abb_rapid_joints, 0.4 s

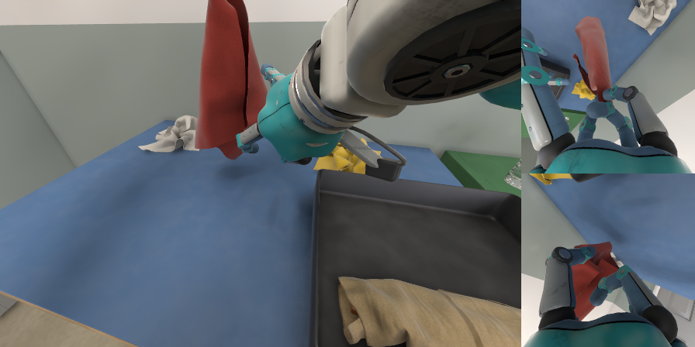R joints 63 21 -72 119 19 -87 -15, 412 45 149, 65 35 -67, -46 89 1, 49, tips 0 -31 123, -18 0 79, 0 31 123, -101 0 103. L joints 95 50 -63 101 -93 96 150, 496 148 338, 32 1 -95, 18 98 7, 0, tips 0 -1 117, 98 0 106, 0 -13 126, 17 0 79. Torso joints 467. Base. Head 11 35. Camera 163 17 277, 80 16 -58, 20 -98 0
T_ROB_R: MoveAbsJ [62.6,20.7,-72.3,119.1,19.5,-87.3,-14.6], vmax, fine, tool0;
T_ROB_R: g_MoveTo 48.9;
T_ROB_R: Set_thumb [0.0,-31.1,122.7];
T_ROB_R: Set_index [-17.7,0.0,79.5];
T_ROB_R: Set_middle [0.0,31.2,123.0];
T_ROB_R: Set_ring [-101.5,0.0,103.2];
T_ROB_L: MoveAbsJ [94.6,50.3,-63.1,101.5,-93.3,95.8,149.6], vmax, fine, tool0;
T_ROB_L: g_MoveTo 0.0;
T_ROB_L: Set_thumb [0.0,-0.8,117.0];
T_ROB_L: Set_index [98.1,0.0,106.3];
T_ROB_L: Set_middle [0.0,-12.7,126.2];
T_ROB_L: Set_ring [17.2,0.0,79.1];
Set_torso [467.4];
Set_base [0.0,0.0,0.0];
Set_head [11.5,35.4];

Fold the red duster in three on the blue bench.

T_ROB_R: MoveAbsJ [62.7,19.2,-72.6,118.4,18.3,-88.8,-13.4], vmax, fine, tool0;
T_ROB_R: g_MoveTo 49.4;
T_ROB_R: Set_index [-17.8,0.0,79.2];
T_ROB_R: Set_middle [0.0,31.0,122.8];
T_ROB_R: Set_ring [-101.4,0.0,102.9];
T_ROB_L: MoveAbsJ [94.4,49.7,-62.7,100.6,-92.9,96.1,160.8], vmax, fine, tool0;
T_ROB_L: g_MoveTo 0.1;
T_ROB_L: Set_thumb [0.0,-1.1,115.8];
T_ROB_L: Set_index [97.6,0.0,107.0];
T_ROB_L: Set_middle [0.0,-9.3,124.9];
T_ROB_L: Set_ring [17.3,0.0,79.6];
Set_head [11.4,35.5];
